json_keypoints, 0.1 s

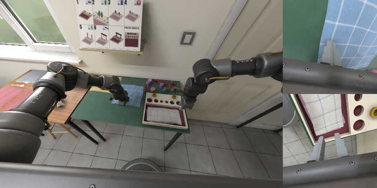R 481 -234 937, 10 -1 -99, 99 -10 10, 24. L 602 161 796, 35 -3 -93, 93 -10 36, 0. Base. Head 3 49. Camera 128 4 1447, 66 3 -75, 5 -100 0
{"right": {"points": [468.6, -233.3, 1056.8, 458.8, -232.2, 935.2, 502.4, -236.7, 939.7]}, "left": {"points": [559.5, 164.9, 907.9, 611.3, 159.9, 799.3, 592.7, 161.9, 792.1]}, "base": [0.0, 0.0, 0.000], "head": [0.050, 0.849]}

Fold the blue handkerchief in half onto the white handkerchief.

{"right": {"points": [468.5, -233.1, 1056.4, 458.7, -232.1, 934.8, 502.3, -236.6, 939.2]}, "left": {"points": [532.1, 168.0, 905.2, 582.5, 163.2, 796.0, 563.9, 165.2, 789.1]}}
